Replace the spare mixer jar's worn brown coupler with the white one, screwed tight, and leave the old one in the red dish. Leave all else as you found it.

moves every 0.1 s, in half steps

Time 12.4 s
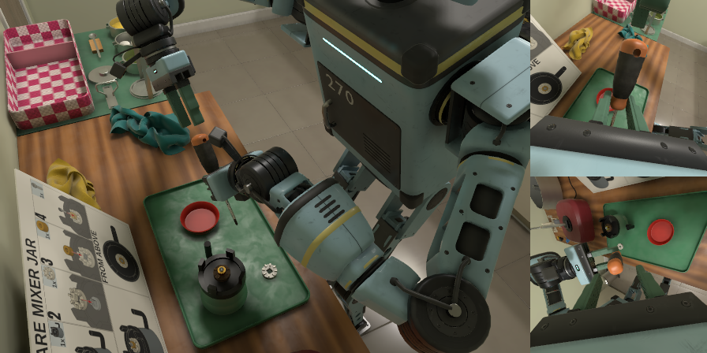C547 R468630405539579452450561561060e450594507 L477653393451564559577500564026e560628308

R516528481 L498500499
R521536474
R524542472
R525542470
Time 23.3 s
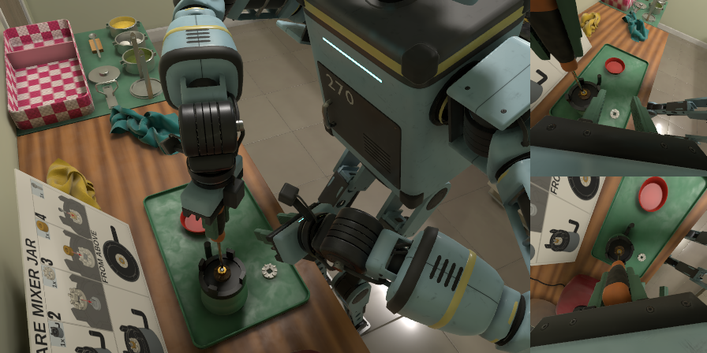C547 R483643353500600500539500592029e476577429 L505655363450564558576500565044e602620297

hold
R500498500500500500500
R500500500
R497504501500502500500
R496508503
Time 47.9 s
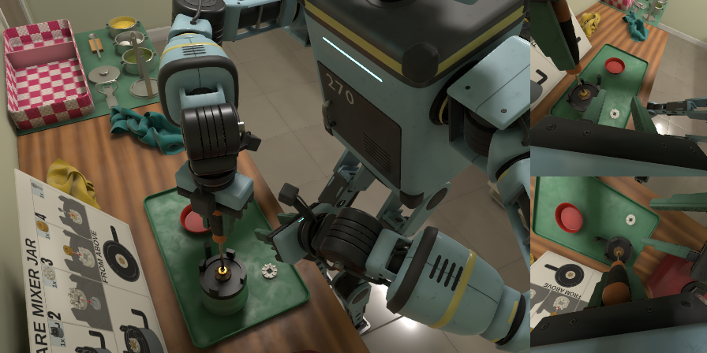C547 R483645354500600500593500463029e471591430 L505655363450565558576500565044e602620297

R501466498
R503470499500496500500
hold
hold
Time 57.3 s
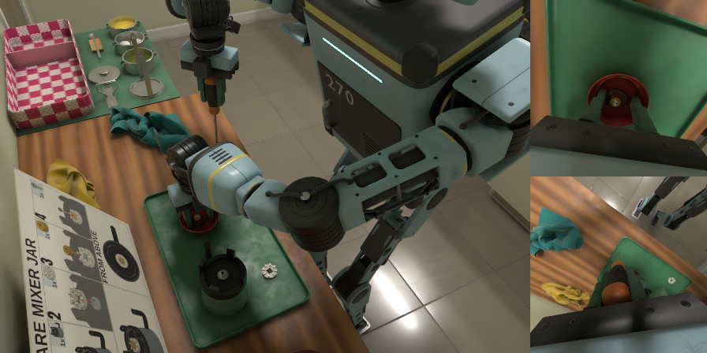C547 R474641438500600500595500467029e452591511 L465703402500600500589500546044e522632351

L501488498
L500468500
L500438500
L502418501e492452483
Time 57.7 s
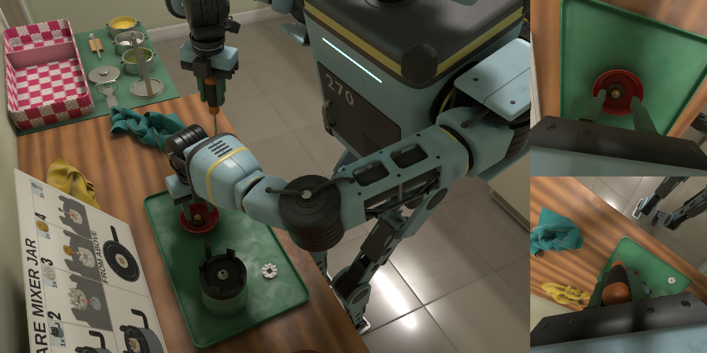C547 R474641438500600500595500467029e452591511 L465694402500600500589500546044e522629350

L503408499500502500500
L509412495500508500500
L528432478501526498500
L549454457501544498500
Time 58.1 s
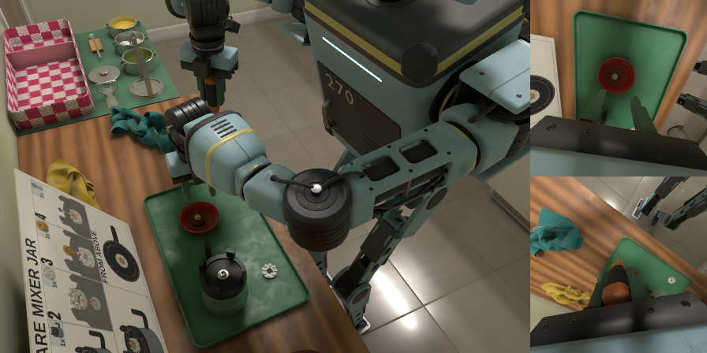C547 R474641438500600500595500467029e452591511 L469677398500600500594500533044e522619343

L572476441500562500500
L586492430500576500500e559486408
L590500425498582499500e569486411
L590500425499582497500e575488416
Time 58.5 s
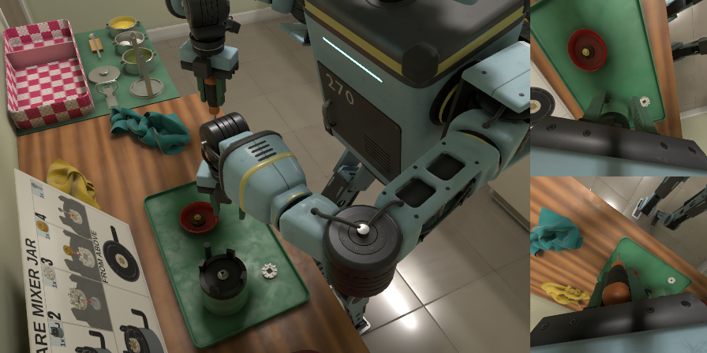C547 R474641438500600500595500468029e452590511 L487675383499600500597501477044e534616324

L589502429501578498500e578490424
L584514434501570498500e581496432
L568532446499548497500
L547548460499528497500
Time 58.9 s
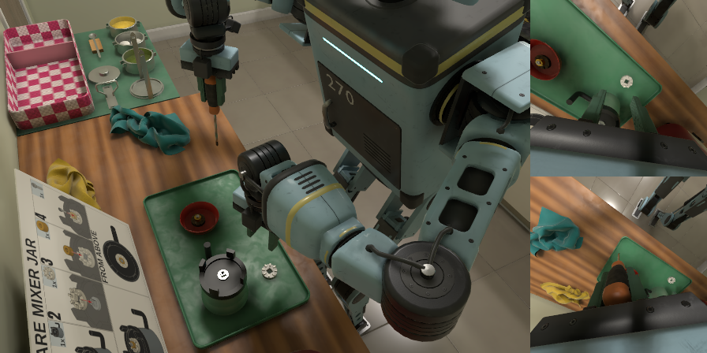C547 R474641438500600500595500467029e452590511 L502678370500600500579500439044e550615310

L529548476500512500500
L515536487
L507520494
hold
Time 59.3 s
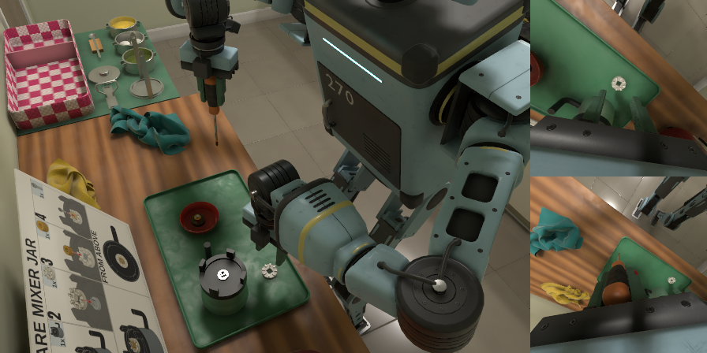C547 R474641438500600500595500467029e452591511 L506686367499600500576500435044e556619307

hold
hold
L500510500
L500522500
L500538500
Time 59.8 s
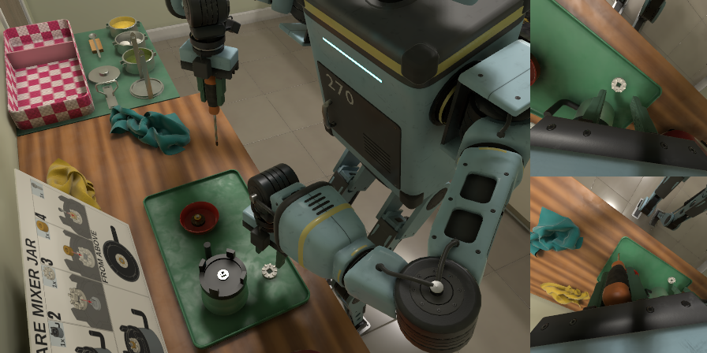C547 R474641438500600500595500467029e452591511 L506688367500600500576500435044e556620307

L500548500
L500550500498500499500
L500546500
L500538500
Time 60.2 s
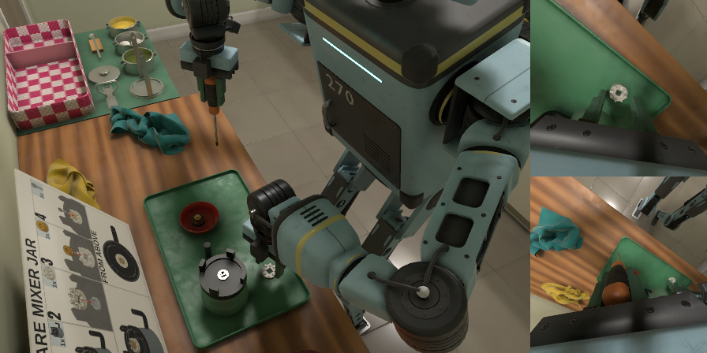C547 R474641438500600500595500467029e452591511 L506699367500600499576499435044e555626309

L500530500
L502522501
L500514500
hold
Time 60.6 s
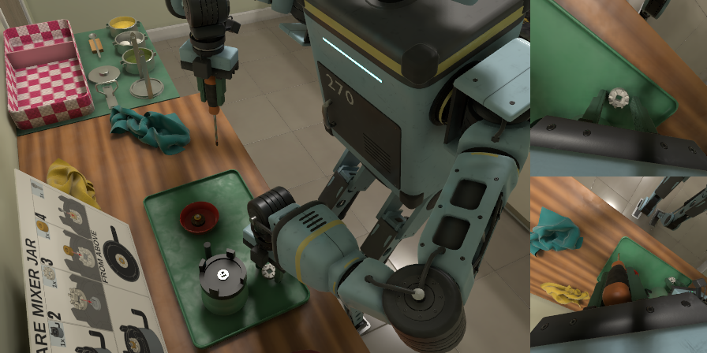C547 R474641438500600500595500467029e452591511 L506704367500600499576500435044e556629310

L500502500
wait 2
L500500500500500500460
L500500500500500500460
L500500500500500500460
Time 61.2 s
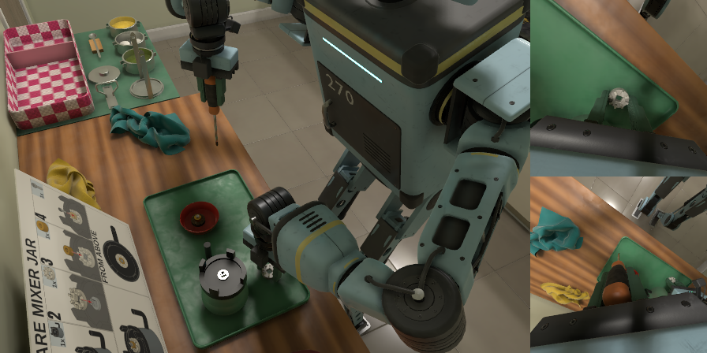C547 R474641438500600500595500467029e452591511 L506704367500600499576500435033e556629310

L500500500500500500490
L500500500500500500490
L500500500500500500490
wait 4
L500488500
L500472500
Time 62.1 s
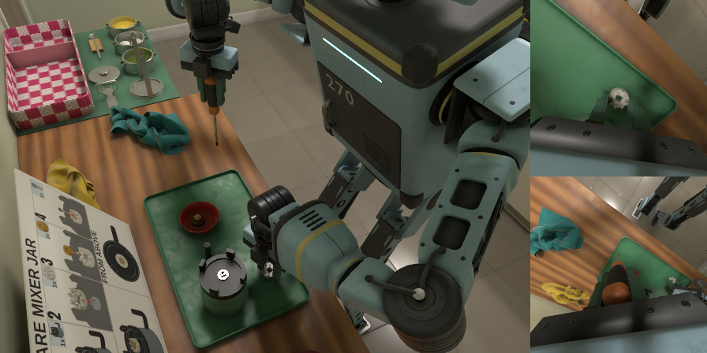C547 R474641438500600500595500467029e452591511 L506702367500600500576500435032e556628310

L500450500e498468490
L500430500e498458490
L500418500e499456488
L500416500501500498500e498456490
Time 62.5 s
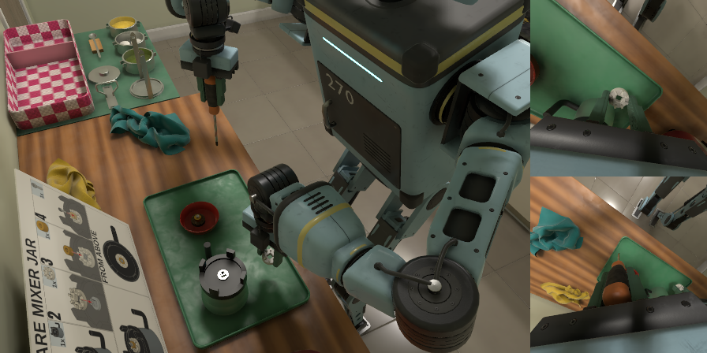C547 R474641438500600500595500467029e452590511 L506689367499600499576500435032e555620308

L493422497501502498500e496458494
L478428490500506500500
L456450477500510500500
L435470465501516498500
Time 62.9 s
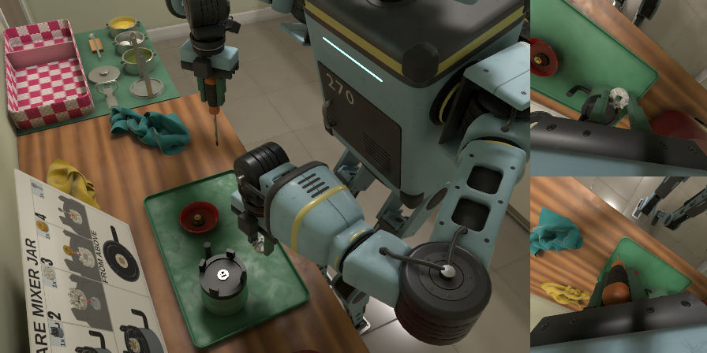C547 R474641438500600500595500467029e452590511 L501674364500600499573500432032e554612307

L421482456503520499500
L418490457502520501500
L437494466499516502500
L460496477499510502500
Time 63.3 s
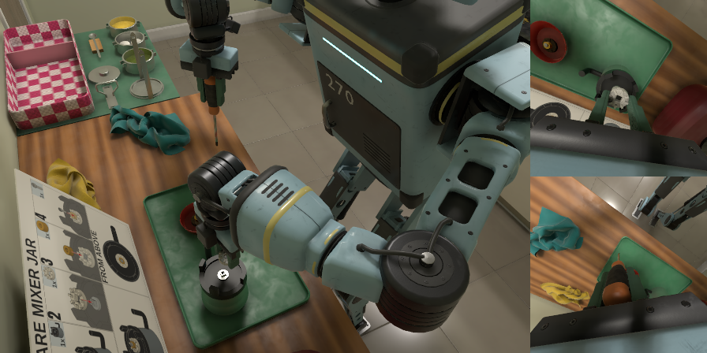C547 R474641438500600500595500467029e452590511 L484671355501600500562500422032e548611311

L481498489
hold
hold
hold
hold
